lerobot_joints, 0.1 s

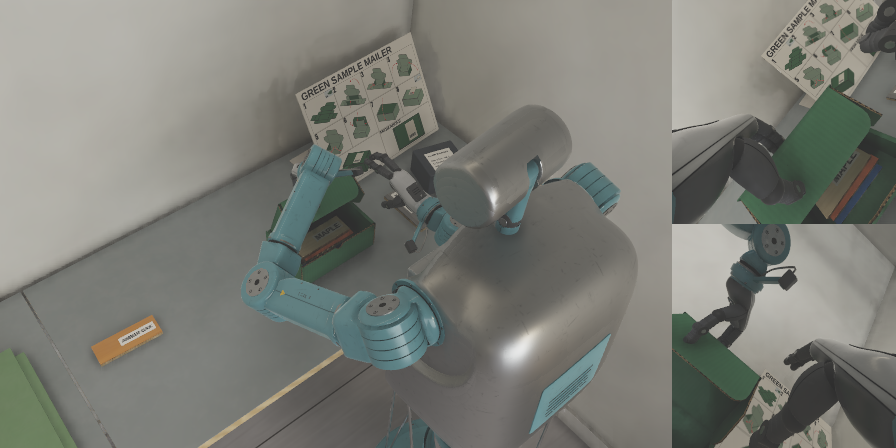R joints 16 32 -55 126 -62 -60 78, 472 -110 1036, 86 5 -50, 50 3 86, 96, tips 15 -12 123, 21 105 125, 4 107 125. L joints 64 15 -58 92 32 -88 46, 548 35 1012, -3 1 -100, -98 21 3, 46, tips 15 -17 124, 21 -78 125, 4 -77 125. Torso joints 362. Base. Camera -342 675 2181, 51 -41 -75, -62 -78 1
{"right_j1.pos": 16.4, "right_j2.pos": 32.0, "right_j3.pos": -55.2, "right_j4.pos": 126.2, "right_j5.pos": -61.7, "right_j6.pos": -60.5, "right_j7.pos": 78.1, "right_grip.pos": 100, "right_thumb_x.pos": 14.8, "right_thumb_y.pos": -12.0, "right_thumb_z.pos": 122.6, "right_index_x.pos": 20.9, "right_index_y.pos": 104.8, "right_index_z.pos": 124.5, "right_middle_x.pos": 3.8, "right_middle_y.pos": 106.6, "right_middle_z.pos": 125.2, "left_j1.pos": 64.0, "left_j2.pos": 14.7, "left_j3.pos": -57.8, "left_j4.pos": 92.5, "left_j5.pos": 32.2, "left_j6.pos": -88.2, "left_j7.pos": 46.2, "left_grip.pos": 48, "left_thumb_x.pos": 14.6, "left_thumb_y.pos": -16.5, "left_thumb_z.pos": 124.0, "left_index_x.pos": 21.2, "left_index_y.pos": -78.3, "left_index_z.pos": 125.2, "left_middle_x.pos": 4.4, "left_middle_y.pos": -77.5, "left_middle_z.pos": 124.8, "t1.pos": 362.4, "forward.pos": 0.0, "left.pos": 0.0, "turn_left.pos": 0.0}

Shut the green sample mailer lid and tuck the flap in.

{"right_j1.pos": 13.5, "right_j2.pos": 39.4, "right_j3.pos": -51.3, "right_j4.pos": 131.8, "right_j5.pos": -52.9, "right_j6.pos": -62.5, "right_j7.pos": 76.5, "right_grip.pos": 100, "right_thumb_x.pos": 14.9, "right_thumb_y.pos": -12.1, "right_thumb_z.pos": 122.6, "right_index_x.pos": 21.1, "right_index_y.pos": 106.6, "right_index_z.pos": 123.4, "right_middle_x.pos": 3.8, "right_middle_y.pos": 106.7, "right_middle_z.pos": 125.2, "left_j1.pos": 57.7, "left_j2.pos": 19.4, "left_j3.pos": -60.6, "left_j4.pos": 104.2, "left_j5.pos": 21.3, "left_j6.pos": -84.2, "left_j7.pos": 52.7, "left_grip.pos": 32, "left_thumb_x.pos": 15.2, "left_thumb_y.pos": -20.9, "left_thumb_z.pos": 123.4, "left_index_x.pos": 21.2, "left_index_y.pos": -74.1, "left_index_z.pos": 124.5, "left_middle_x.pos": 4.3, "left_middle_y.pos": -76.4, "left_middle_z.pos": 124.4, "t1.pos": 362.1, "forward.pos": 0.0, "left.pos": 0.0, "turn_left.pos": 0.0}
